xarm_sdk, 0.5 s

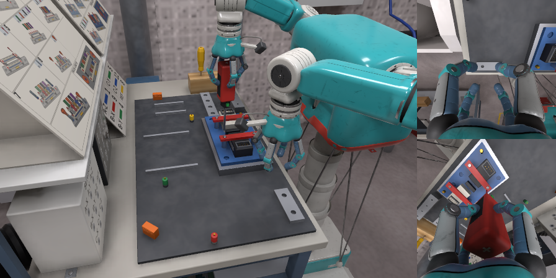R 419 49 275, 0 0 -100, 100 9 0, 35, tips 0 -24 121, 24 0 121, 0 25 121, -24 0 122. L 370 310 200, 0 0 -100, 71 -71 0, 45, tips 0 29 123, 29 0 123, 0 -29 123, -29 0 123. Base. Camera 625 780 636, -17 -79 -60, -98 21 1
right.set_servo_cartesian([418.7, 49.2, 274.8, -180.0, 0.0, 95.1])
right.set_gripper_position(234)
right.move_thumb(0.0, -23.5, 121.2)
right.move_index(24.0, 0.0, 121.4)
right.move_middle(0.0, 24.6, 121.5)
right.move_ring(-24.2, 0.0, 121.6)
left.set_servo_cartesian([370.3, 309.8, 199.8, 179.9, 0.3, 44.9])
left.set_gripper_position(300)
left.move_thumb(0.0, 28.9, 123.4)
left.move_index(29.0, 0.0, 123.1)
left.move_middle(0.0, -29.0, 123.1)
left.move_ring(-28.8, 0.0, 123.2)
base.move(0.0, 0.0, 0.0)

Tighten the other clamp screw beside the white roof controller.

right.set_servo_cartesian([417.8, -43.5, 276.4, -180.1, -0.1, 90.1])
right.set_gripper_position(133)
right.move_thumb(0.0, 7.7, 100.1)
right.move_index(-17.9, 1.0, 87.5)
right.move_middle(0.0, -18.2, 87.2)
right.move_ring(18.9, 1.0, 87.5)
left.set_servo_cartesian([369.9, 309.5, 199.7, 179.9, 0.3, 44.9])
left.move_thumb(0.0, 29.7, 123.0)
left.move_index(29.1, 0.0, 122.9)
left.move_middle(0.0, -29.0, 123.9)
left.move_ring(-29.1, 0.0, 123.0)
base.move(0.1, 0.0, 0.0)
